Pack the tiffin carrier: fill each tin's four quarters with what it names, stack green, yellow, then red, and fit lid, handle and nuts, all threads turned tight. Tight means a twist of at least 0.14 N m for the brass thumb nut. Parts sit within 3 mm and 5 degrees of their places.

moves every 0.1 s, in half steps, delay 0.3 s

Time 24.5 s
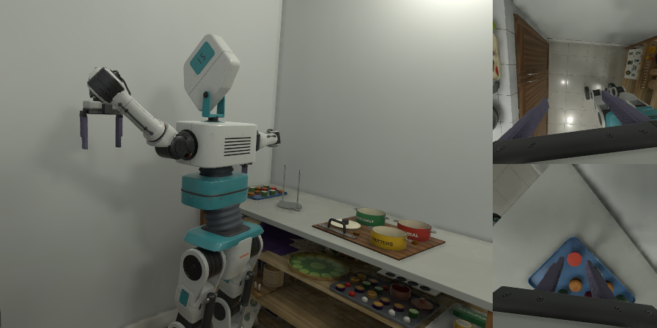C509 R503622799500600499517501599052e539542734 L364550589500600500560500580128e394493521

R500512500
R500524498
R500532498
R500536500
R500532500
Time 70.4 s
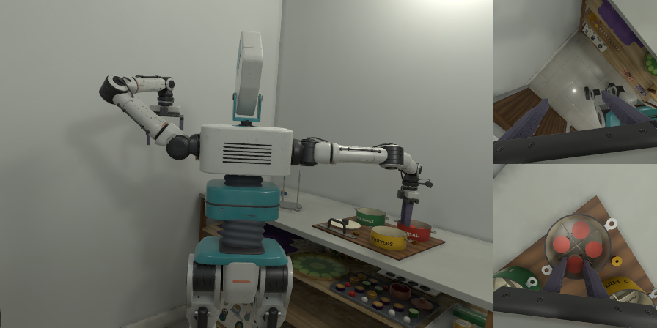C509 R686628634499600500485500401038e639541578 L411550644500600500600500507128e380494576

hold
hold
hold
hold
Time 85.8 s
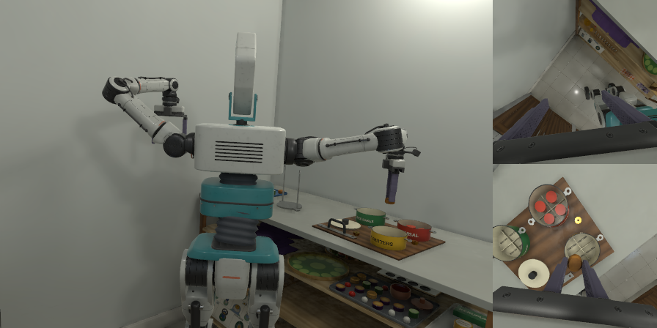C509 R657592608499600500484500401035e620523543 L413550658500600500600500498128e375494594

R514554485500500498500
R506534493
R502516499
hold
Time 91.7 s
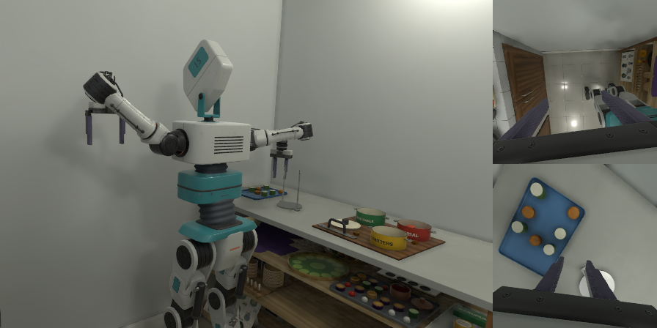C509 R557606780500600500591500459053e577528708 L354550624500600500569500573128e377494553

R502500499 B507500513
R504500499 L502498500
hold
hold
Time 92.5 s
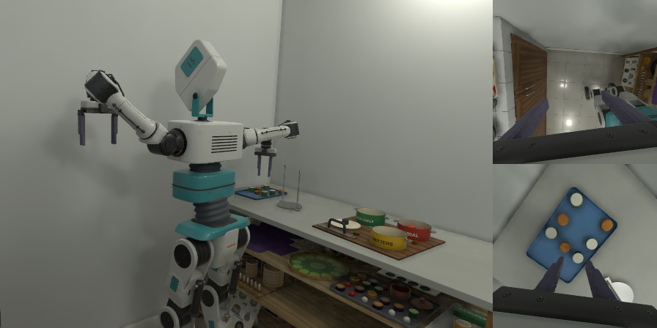C509 R534606794500600500595500470053e561528724 L349550616500600500560500580128e379494548

hold
hold
R495506503500494500500
R492514506500486500500
R487524509500480500500
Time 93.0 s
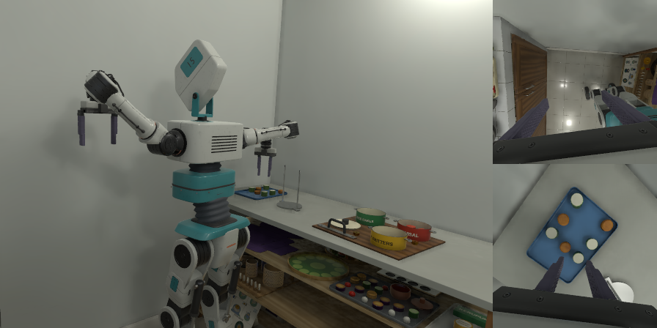C509 R534606794500600500595500470053e561528724 L349550616500600500560500580128e379494549

R483532512500474500500
R480538514500468500500
R480540516500468500500
R482540514500470500500
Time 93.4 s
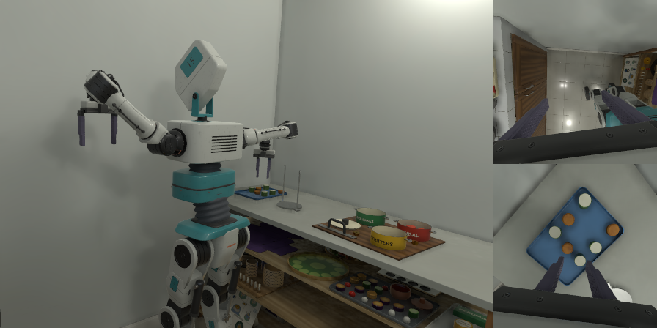C509 R532610795500600500598500482053e560529726 L349550616500600500560500580128e379494549

R483538512500472500500
R487532509500480500500
R492526506500488500500
R496514501502494500500
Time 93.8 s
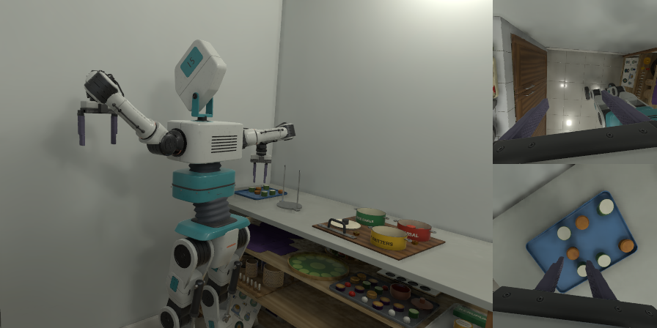C509 R527618798500600499600500506053e558531731 L349550616500600500560500580128e379494549

R498504500
hold
hold
R500512500
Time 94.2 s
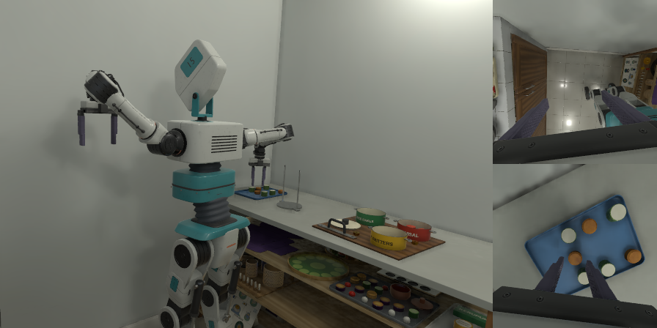C509 R526623799500600500599500514053e556533734 L349550616500600500560500580128e379494549

R500526500
R500534500
R500536498e496512509
R500530500
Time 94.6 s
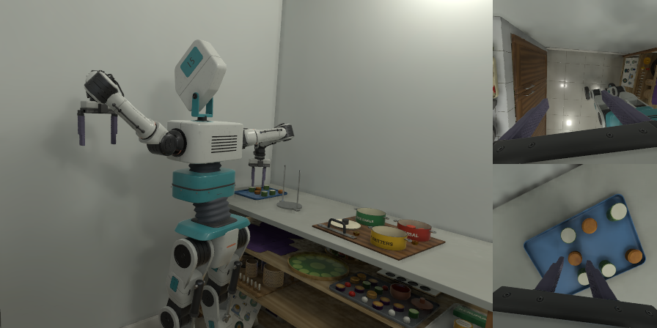C509 R526625799500600500599500514053e556533734 L349550616500600500560500580128e379494549

R500522502500500500500
R502514499
hold
hold
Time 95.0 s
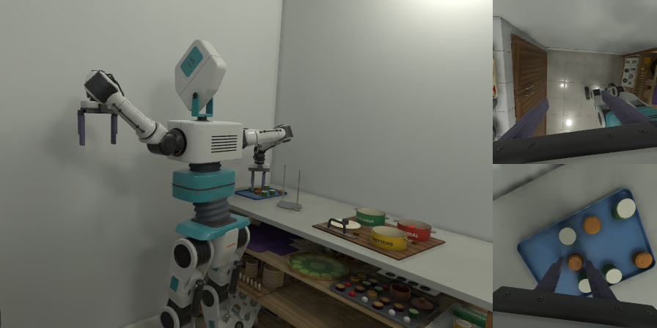C509 R526632799500600500599501514053e555534736 L349550616500600500560500580128e379494549

R500498500500500500482
hold
hold
hold
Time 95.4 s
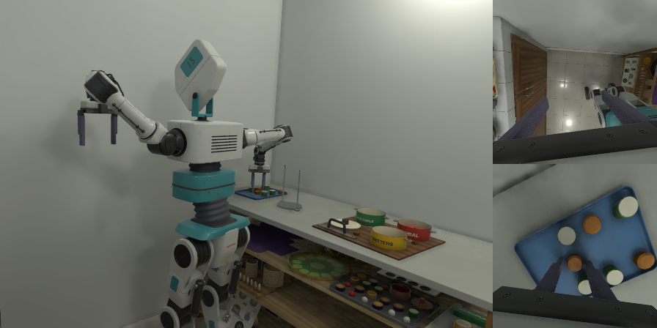C509 R526633799500600500599500514053e554535737 L349550616500600500560500580128e379494549

R500498502
R500490502
R498478500
R500464498
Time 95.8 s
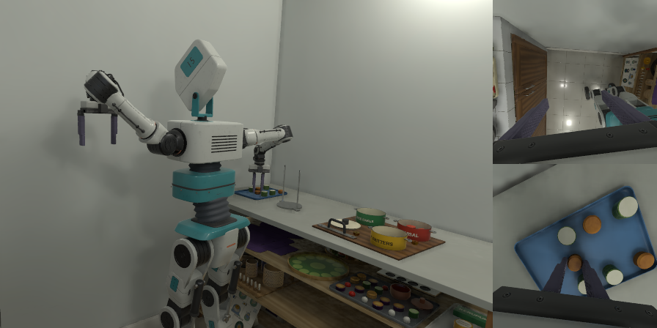C509 R526633799500600500599500514036e554535737 L349550616500600500560500580128e379494549

R500448498
R505426495500492500500
R511404490500484500500e517490471
R514396485500480500500e518492469
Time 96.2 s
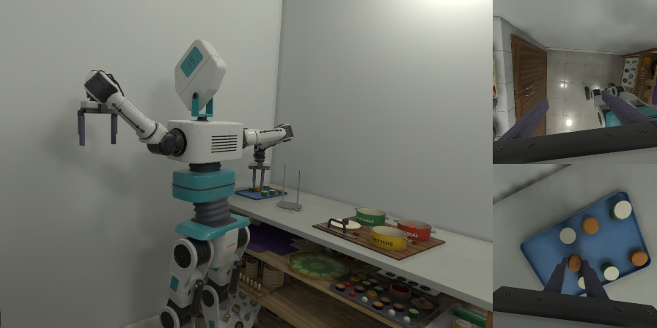C509 R526627799500600500599500514035e555534735 L349550616500600500560500580128e379494549

R514396483498476500500e513488474
R516396483498476500500e510488478
R516396483498476500500e506486483
R514400483500476500500e506488485
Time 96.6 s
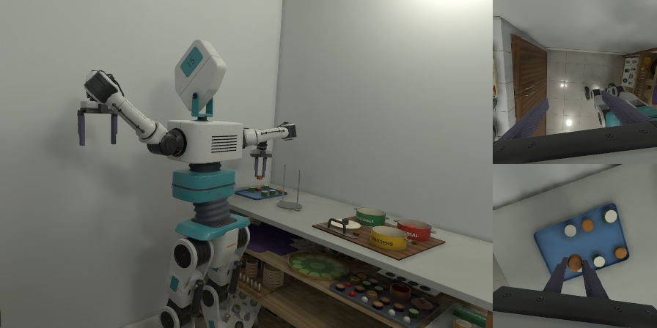C509 R528606797500600500596500527035e559531729 L349550616500600500560500580128e379494549

R514410483500478500500e500478492
R511432488498482500500e496468493
R506456493498488500500e493464494
R503478497
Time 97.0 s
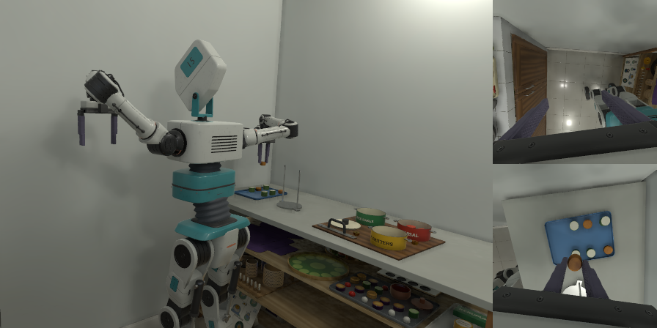C509 R531585794500600500591500542035e561528725 L349550616500600500560500580128e379494549

hold
hold
hold
hold
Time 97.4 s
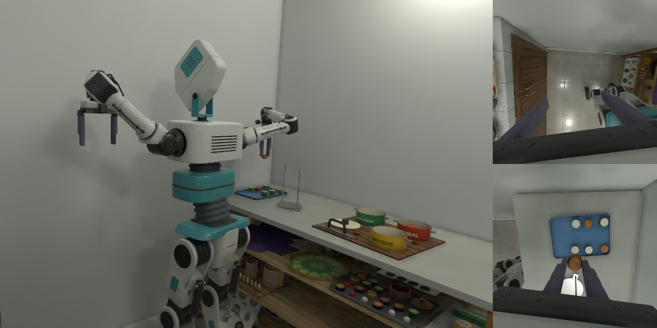C509 R533574792500600500586500550036e560522723 L349550616500600500560500580128e379494549

hold
B498500495
B495500487
B492500478
R504500499 B489500469
L500500502 B485501461
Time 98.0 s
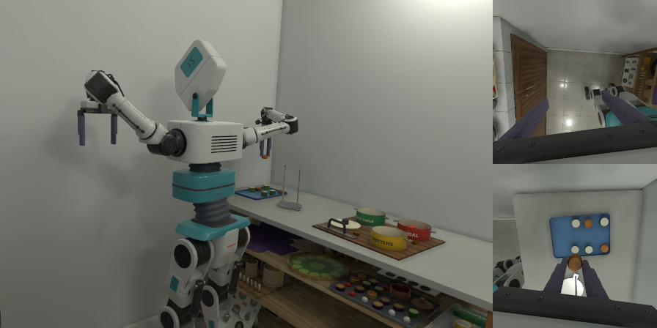C509 R534574791500600499587500550035e561522722 L349550617500600500560500580128e379494549

B482501453
B480501446
R502500499 B478501439
B475501434
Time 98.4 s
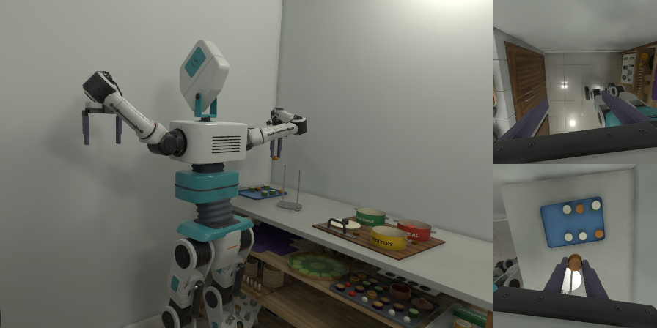C509 R552575781500600499591500542035e572522710 L352550625500600500567500574128e375494554

L502500500 B474502429
B473502426
B472502423
B471502422
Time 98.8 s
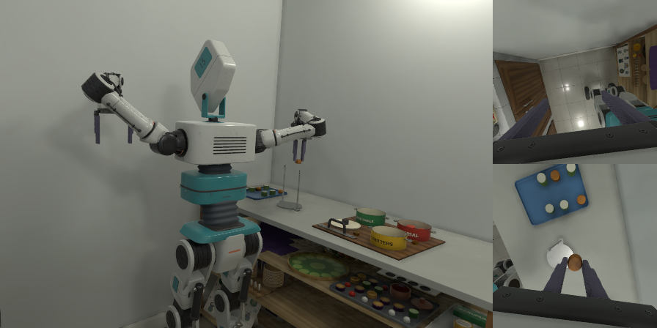C509 R585575756500600499597500524035e592522683 L359550640500600500580500560128e369494566

R500500498 B470502421
B471502421
B472502423
B473502426
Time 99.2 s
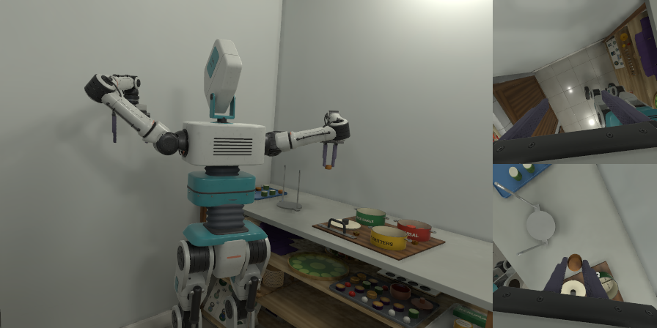C509 R620575716500600500600500501035e608522643 L373550656500600500592500540128e365494582

B474502429
B475502434
B477501440
B480501446
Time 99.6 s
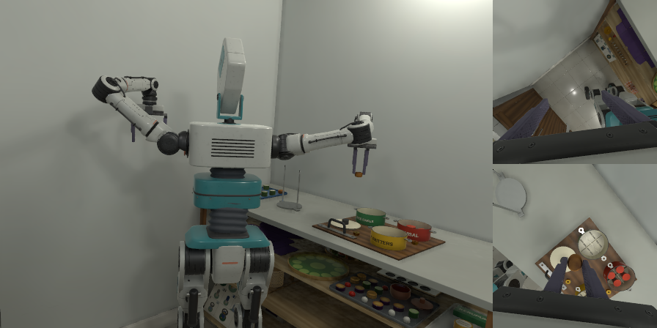C509 R644575668499600500597501477035e615522600 L390550669500600500599500517128e365494599

R500498502 B483501453
L498500501 B486501460
R500500502498500500500 B489500469
R500500502 B492500478
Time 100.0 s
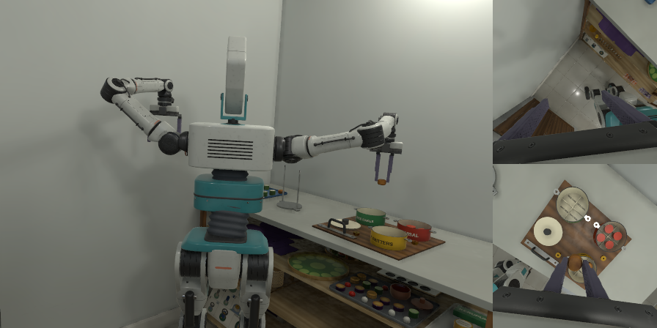C509 R654575626499600500591501459036e613522565 L405550676500600500600500497128e367494612

R499500504 L500500500 B495500487
R499500504 L498500500
hold
hold
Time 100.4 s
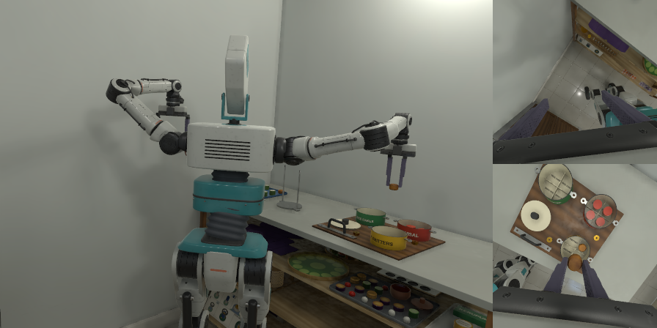C509 R657574604500600500586500450035e610522547 L414550678500600500599500487128e370494619

hold
hold
R498518493500494500500
R497542489500488500500
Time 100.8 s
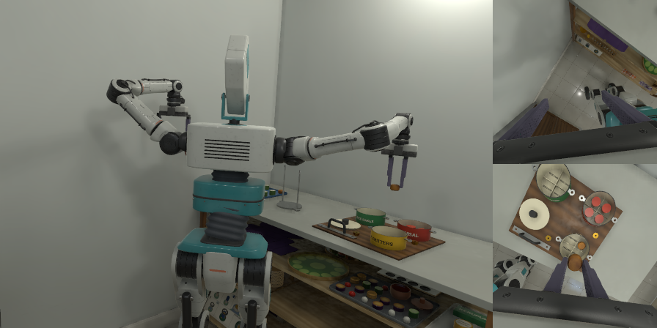C509 R656574603500600499586500449035e610522546 L414550679500600500599500487128e369494619

R497566481500480500500
R494584474502474500500
R493594471502472500500
R493598471500472500500e485520476
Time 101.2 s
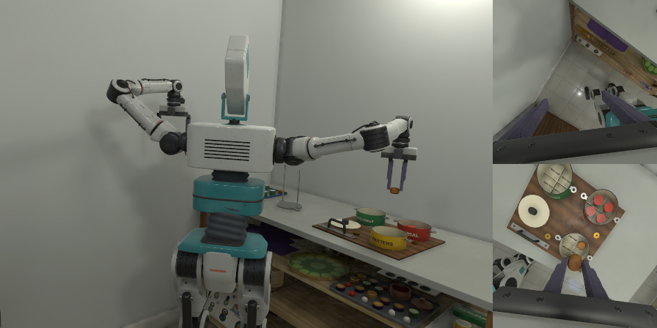C509 R656579602500600499588500453035e609523545 L414550679500600500599500487128e370494619

R494594474500474500500e492524484
R496586476500476500500e495520488
R496564484500484500500
R498542493500492500500
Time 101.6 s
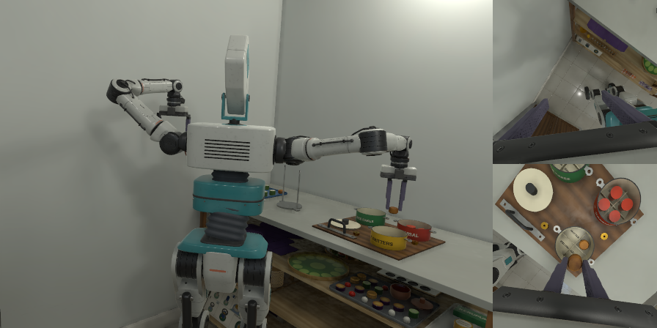C509 R655600596499600500596500472035e606526539 L414550679500600500599500487128e370494619

R500520498
hold
hold
hold
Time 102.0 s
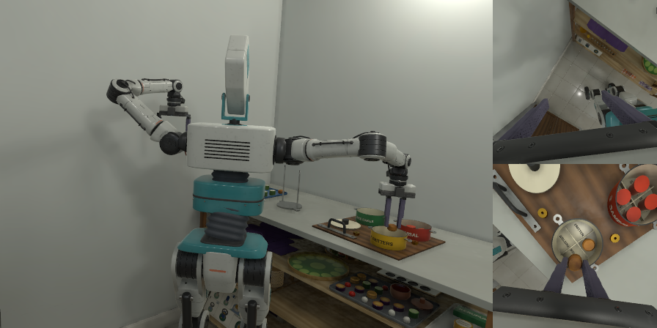C509 R654615592499600500599501485036e605529538 L414550679500600500599500487128e370494619

hold
R500520500
R500540500
R500554500
R500560500e509518506
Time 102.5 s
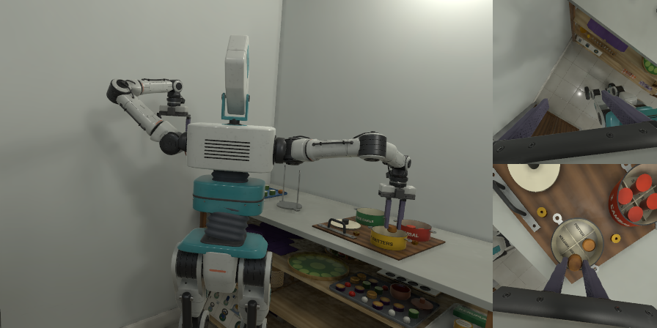C509 R654615592499600500599501485035e605529538 L414550679500600500599500487128e370494619

R500550500502500499500
R500534500502500499509
R500516500
R500504500
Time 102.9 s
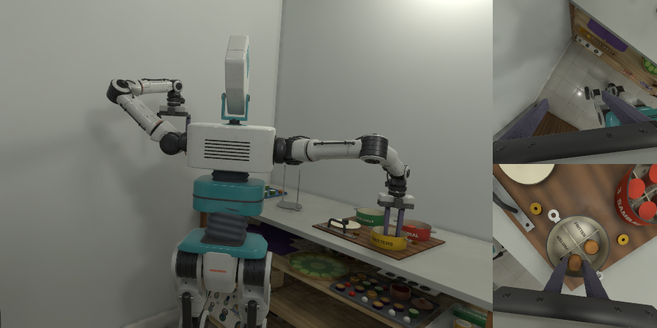C509 R654626592499600500599501485035e607532540 L414550679500600500599500487128e370494619

hold
hold
hold
hold
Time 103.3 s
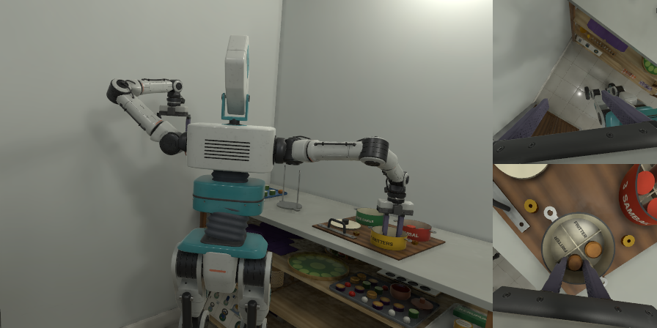C509 R654631592500600501599500485045e608533540 L414550679500600500599500487128e370494619

hold
hold
R500500502
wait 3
R500484500
R500466500
R499446498
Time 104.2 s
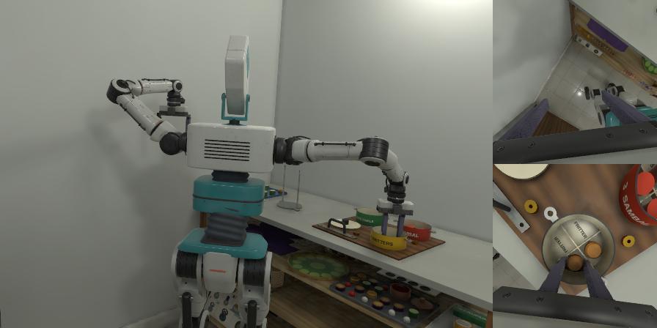C509 R654631592500600501599500485044e608533540 L414550679500600500599500487128e370494619

R504434501500500500503e492492492
R529440517
R557456535500500502505
R575480547500502502500
